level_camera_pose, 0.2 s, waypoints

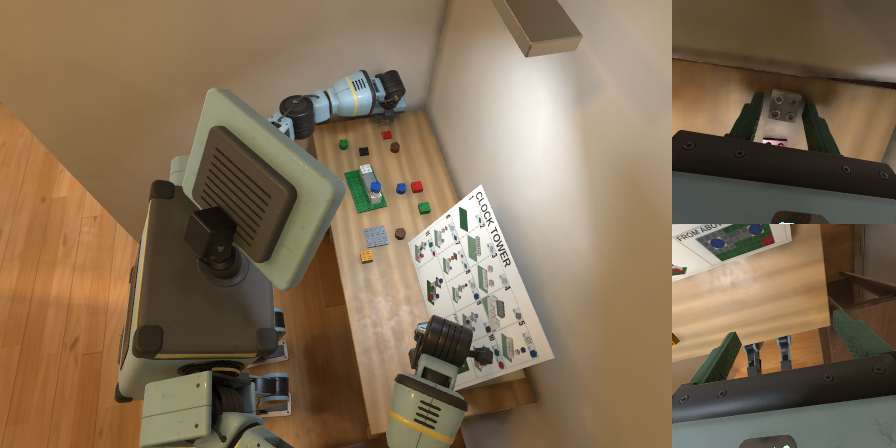R 164 912 176, 0 100 0, 13 0 -99, 110. L 140 1095 1048, -2 96 28, 100 -1 9, 46. Base. Camera 1116, -2 87 50, 100 3 0
R541728294500600500513500401110 L535774512498596528600499509046 B500500500

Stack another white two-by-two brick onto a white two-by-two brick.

L535774512498596528600500508006
